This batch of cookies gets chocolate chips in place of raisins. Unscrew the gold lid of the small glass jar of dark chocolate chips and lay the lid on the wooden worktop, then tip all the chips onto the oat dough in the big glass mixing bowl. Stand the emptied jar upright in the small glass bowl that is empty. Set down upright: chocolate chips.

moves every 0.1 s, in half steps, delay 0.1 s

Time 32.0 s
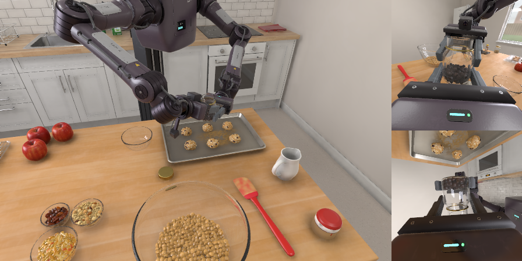C537 R512602423559536572423500563061e414535422 L508610416452500412412500548059e554576546

hold
L498496505499500498523
hold
hold
L499498503498500501500
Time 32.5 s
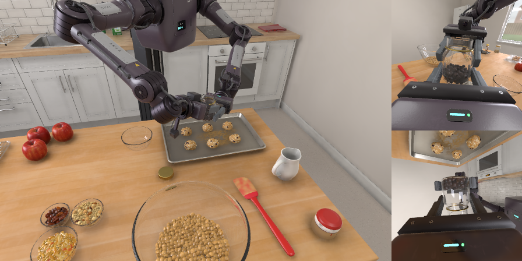C537 R512603423559535572423500563061e414535423 L507610416452500412412500548069e554576546

hold
hold
R498490505 L499498507
R496484506 L503498514
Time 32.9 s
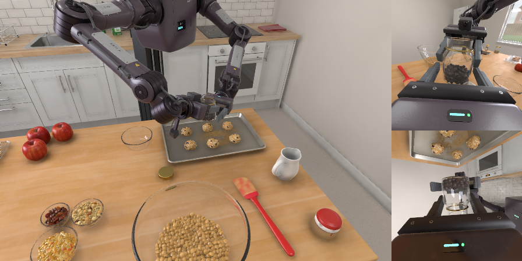C537 R512603423559536572423500563061e414535422 L508610416452500412412500548082e554576546

R496476500500504500500 L511500526
R497464490501510502500 L519502537
R495458473505516504500 L523500549
R492460453508526507500 L525498557
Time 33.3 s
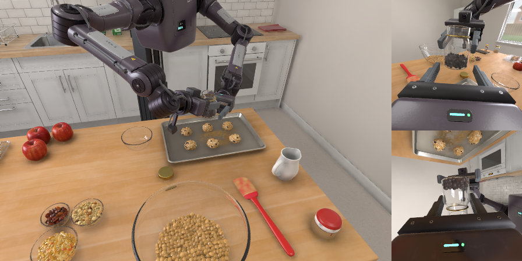C537 R512597420563536569426499568061e410537424 L511611422452500412412500548082e557576550

R489468434510536511500 L522494556
R489478420513542512500e481544516 L516488548
R488484414516546510500e482534514 L507484537
R490488415519548511500e487534514 L500484522
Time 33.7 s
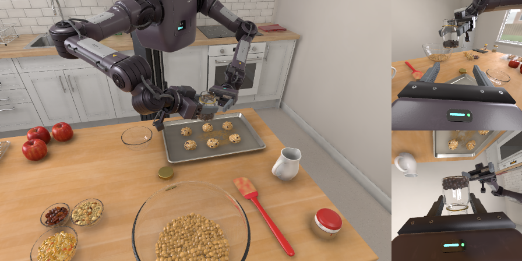C537 R511592404577536552449487585061e405548427 L515609433453500412412500547082e564574560

R493492420522546507500 L497488513
R495498424524544503500
R497500428526544502500
R498502429526544502500
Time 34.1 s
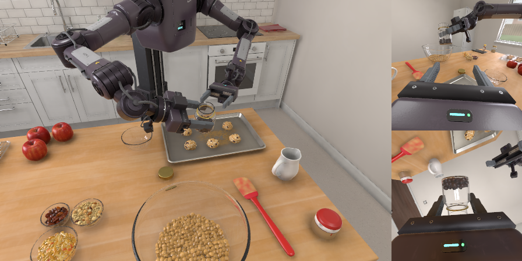C537 R509591385590533529482468593061e403557431 L515608435452500412412500548082e566573562

R499502431525544501500
R499502431527544500500
R498502429528544502500
R497504428528544502500 L497498504
